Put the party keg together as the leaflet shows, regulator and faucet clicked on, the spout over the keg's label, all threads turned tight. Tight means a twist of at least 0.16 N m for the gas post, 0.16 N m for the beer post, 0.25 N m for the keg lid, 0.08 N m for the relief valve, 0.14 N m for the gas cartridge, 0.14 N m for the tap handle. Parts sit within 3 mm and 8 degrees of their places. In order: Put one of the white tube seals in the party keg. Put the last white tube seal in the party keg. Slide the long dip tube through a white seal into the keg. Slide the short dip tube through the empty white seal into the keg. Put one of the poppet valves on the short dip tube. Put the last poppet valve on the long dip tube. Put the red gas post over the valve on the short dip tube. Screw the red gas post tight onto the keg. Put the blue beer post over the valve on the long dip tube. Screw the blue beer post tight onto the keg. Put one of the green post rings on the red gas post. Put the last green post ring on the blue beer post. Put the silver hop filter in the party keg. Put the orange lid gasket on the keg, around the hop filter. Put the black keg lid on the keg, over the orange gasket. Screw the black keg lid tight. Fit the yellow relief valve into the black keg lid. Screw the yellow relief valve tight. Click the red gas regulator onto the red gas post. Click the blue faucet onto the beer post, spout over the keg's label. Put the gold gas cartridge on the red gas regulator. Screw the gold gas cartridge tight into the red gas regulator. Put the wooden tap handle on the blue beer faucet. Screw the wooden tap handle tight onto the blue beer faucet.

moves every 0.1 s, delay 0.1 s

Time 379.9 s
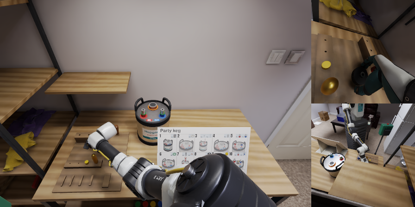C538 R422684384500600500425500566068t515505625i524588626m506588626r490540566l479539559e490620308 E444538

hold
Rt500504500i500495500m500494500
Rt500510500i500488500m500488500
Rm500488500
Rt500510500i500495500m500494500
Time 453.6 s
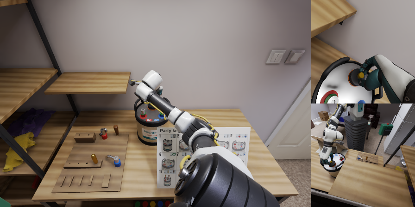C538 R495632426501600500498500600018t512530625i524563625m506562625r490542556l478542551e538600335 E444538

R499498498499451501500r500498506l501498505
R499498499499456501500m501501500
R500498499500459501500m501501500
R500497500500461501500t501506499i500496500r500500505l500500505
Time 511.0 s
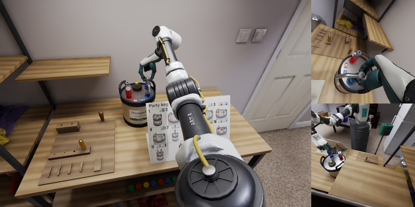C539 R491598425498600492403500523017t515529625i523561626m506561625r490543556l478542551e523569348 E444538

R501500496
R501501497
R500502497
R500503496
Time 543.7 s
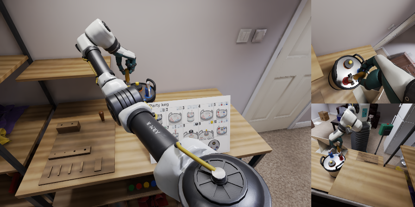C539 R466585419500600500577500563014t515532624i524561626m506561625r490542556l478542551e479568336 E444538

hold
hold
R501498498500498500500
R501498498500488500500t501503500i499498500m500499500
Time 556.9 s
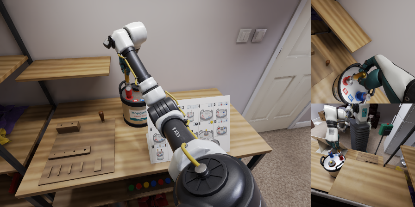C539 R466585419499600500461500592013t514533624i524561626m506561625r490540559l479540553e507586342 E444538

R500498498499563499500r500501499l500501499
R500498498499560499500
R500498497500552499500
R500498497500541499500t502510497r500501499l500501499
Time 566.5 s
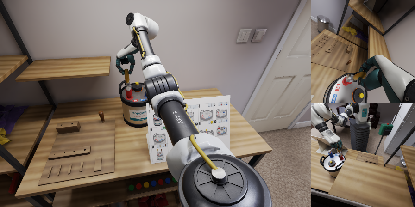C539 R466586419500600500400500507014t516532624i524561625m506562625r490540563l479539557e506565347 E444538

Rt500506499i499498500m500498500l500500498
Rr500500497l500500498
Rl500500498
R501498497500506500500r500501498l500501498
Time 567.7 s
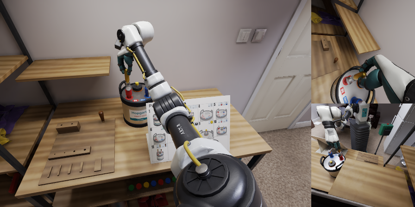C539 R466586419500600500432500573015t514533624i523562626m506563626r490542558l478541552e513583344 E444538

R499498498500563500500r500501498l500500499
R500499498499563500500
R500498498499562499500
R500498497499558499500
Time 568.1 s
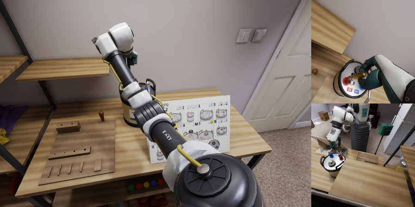C539 R466586419499600500508500600014t515533624i524562625m506562625r490543556l478541551e496586339 E444538

R499498497500548498500
R500498498500538499500
R500498498500533499500l500501500
R501498498500528500500t502505498i499497499m500497499
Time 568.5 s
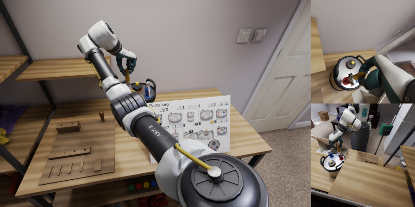C539 R466586419500600500567500574014t515533624i524562625m506562625r490543556l478541551e481574336 E444538

R500498497500517500500r499500501l501500501
R500498497500507500500
hold
hold
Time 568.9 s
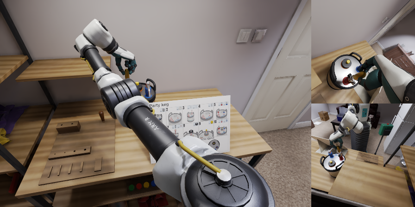C539 R466586419500600500584500554014t515532624i524562625m506562625r490543557l478542552e477564336 E444538

R501498498500488500500t501505499i499498499m500498499
R501498498500477500500t501502500i500499500m500499500
R501498497500470500500t500499500i500501500m500501500
R501498497500464500500t499497500i500502500m500503500
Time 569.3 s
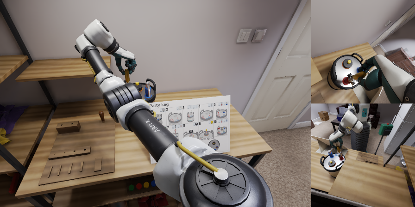C539 R466586419500600500576500565015t516532624i524562625m506562625r489543557l478542552e479570336 E444538

R501498498500456500500
R501498499500449500500
R501497498500447500500t500501500
R501497498500446500500t500501500
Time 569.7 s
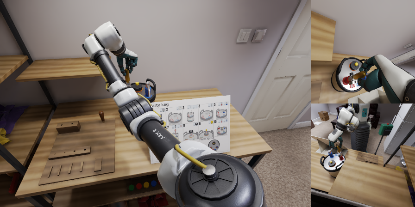C539 R466586419500600500531500595020t516529624i524564625m506565625r489543557l478542552e489583337 E444538

R501497498500446501500i500501500r500499501l500499501
R501498499499446501500
R501498499499446501500r500500502l500500502
R501498499500445501500t499499500r500498503l501498502
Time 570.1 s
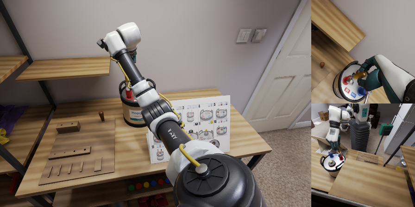C539 R466586419501600500462501592020t516530624i524565625m506565625r490542558l478541553e507586342 E444538

R501497499500446501500r501498503l501498503
R501497499500451501500t499503500i500495500m500495500r500498507l501499506
R500497499500459501500
R500498498500465501500i500495500m500495500r500500504
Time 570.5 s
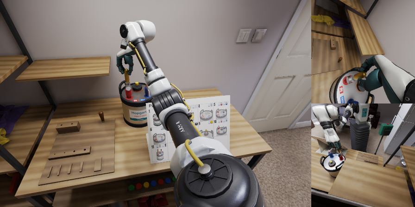C539 R466586419501600500411501546019t515530624i524565625m506564625r490540562l479539556e512577346 E444538

R500498498500470500500t500501500i499499500m500499500l500500501
R501498497500480500500t501506499i499498499m500499499r500501499l500500499
Rt501508497i499496498m500498498r500500497l500500497
Rt501507498i500497499l501500497
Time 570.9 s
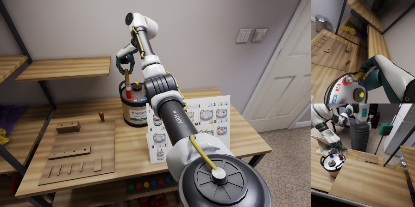C539 R466586419500600500400500507016t515530624i524562626m506562626r490540566l479539559e505564347 E444538

Rt500507498i500496499m500496499r500500497
Rr500500497l501501498
R501498497500507500500l500500498
R501498497500518500500r500500497l500500498
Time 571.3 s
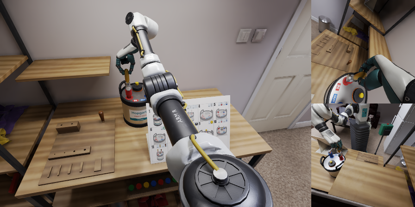C539 R466586419500600500400500506015t515532624i524561625m506561625r490540562l479540556e505565347 E444538

R501498497500527500500l500500498
R501498497500530500500
R501498497500536500500r500501498l500501498
R500498497500546500500
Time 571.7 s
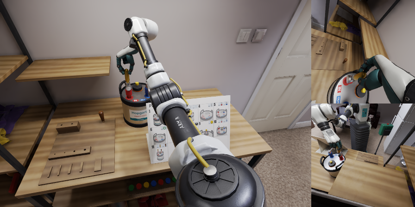C539 R466586419500600500406500534014t514532624i524561625m506562626r490540559l479540554e511575347 E444538

R500498497500555500500
R499498497500560500500t502508498i499496499m500495498r500501499l500501499
R500498498500562500500t502509498m500494498
R500498498500563500500t503510498i499495499l500501499
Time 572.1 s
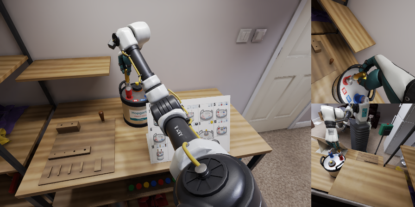C539 R466586419500600500448500585014t514532624i524561625m506562626r490541558l478541552e510585343 E444538

R500498498499564500500r499501499
R499498497499564499500
R499498497499559499500t506509498i498494498
R498498497500548498500t508509498i498493498m500498499r500501499
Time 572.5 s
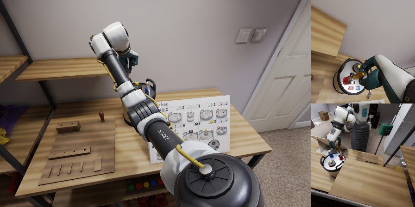C539 R466586419498600499528501596012t511533624i525562626m506559625r490542557l478542551e491584338 E444538

R498498498500538499500
R499498498499532499500
R501498498500500500500
Rt509510497m499495498
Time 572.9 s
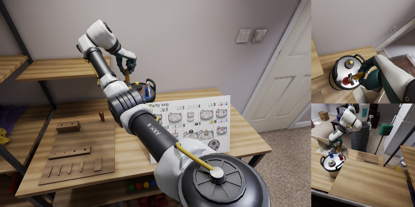C539 R466586419499600500574501567013t511533624i524561626m506561625r490543556l478542551e480571336 E444538

hold
hold
Rm500498499
Rt506510497
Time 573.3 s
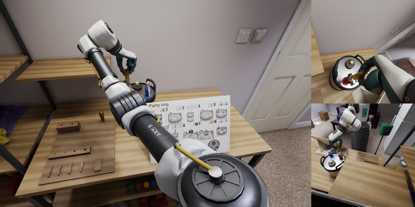C539 R466586419499600500567500574013t514532624i524562626m506559625r490543556l478542551e481575336 E444538

Rt503505499i499497499m500499500
Rt500499500i500501500m500499500
Rt500497500i500502500m500502500
Rt500496500i500504500m500504500
Rt501497500
hold
Rt501500500m500501500r500500503l501498502
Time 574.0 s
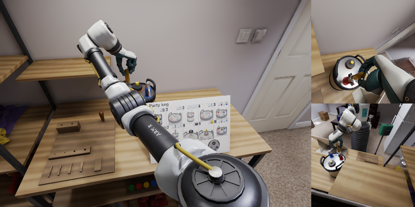C539 R466586419499600500567501574022t514528624i524566626m506564625r490543556l478542551e481574336 E444538

Rm500501500r500499504l500499503
R501498498500493500500i499499499r500497505l501498506
R500498498500482500500r500498506
R500498498501472500500m501501500r500500504l500500503
R500498498501468500500r500501503l500500502
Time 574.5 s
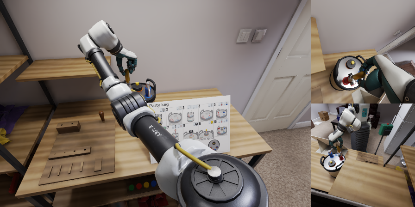C539 R466586419499600500560501580022t514528624i524565625m506565625r490540562l479540556e483577336 E444538

R501498498501476500500r500500502l500500502
R500497499500487500500
hold
R499498498r500500501
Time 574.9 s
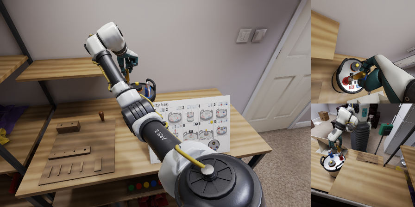C539 R466586419499600501532500595022t514528624i523565625m507565625r490541565l478540559e489584337 E444538

hold
Rt501505500i500496500m500495500
hold
Ri500496500m500495500
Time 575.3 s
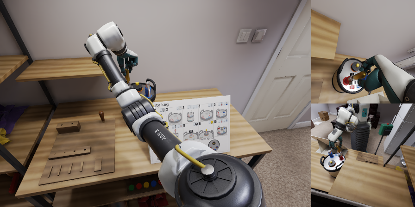C539 R466586419499600500531500595021t515529624i523565625m507565625r490541566l478540559e490583337 E444538

Rt500501500i500500499m500499499
Rt501509497i499496499m499495498r500500499l501500499
R500498498t502518494i499493498m499492496r500500497l501500497
R500498498500502500500t502522492i499490497m499489495
R500498498500508500500t502520492r500500497
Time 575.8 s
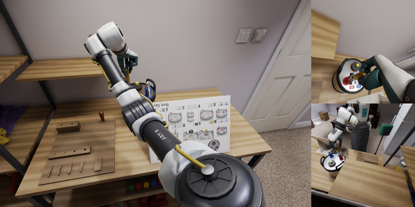C539 R466586419499600500532500595014t515533624i524562625m506562625r490541564l479540558e489583337 E444538

R500497498500515500500t501520493i498489497m500489496r500500497l500500498
R500497499500520500500t502520493l500500498
R500498499500521500500t502516494i498491497m500490496r500500497l500501498
R500498498500521500500t504517494r500500497l501501498
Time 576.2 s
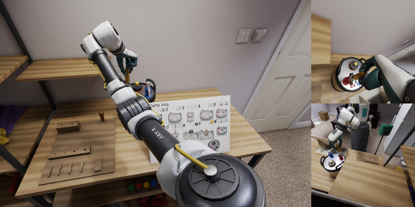C539 R466586419499600500550500587013t513534624i524561625m506562625r490540561l479540555e486580337 E444538

R501498498500521500500t506518494l500501498
R501498498500521500500t508521492i498492497m499489495r500501497l500501498
R501498498500522500500l500500498
R501498498500522500500m499488495l500501498
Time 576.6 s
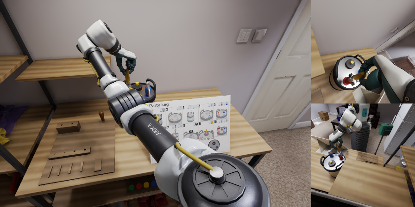C539 R466586419499600500571500570012t510534623i524560625m506562625r490541558l478541552e481573336 E444538

R501497498500520500500t511521493r499501499
R501497497500512500500
hold
Rt513521492r500501499
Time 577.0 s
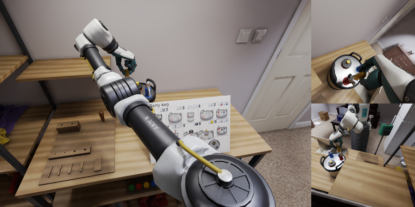C539 R466586419499600500585501553012t509534623i524560625m506562625r490542556l478542551e477563336 E444538

hold
Rt513520493
R501498497501501500500t506510498i499496499m500494498
Rt499500500i500499500m500501500r500499500
R501498498500501500500t500498500i500502500m500502500
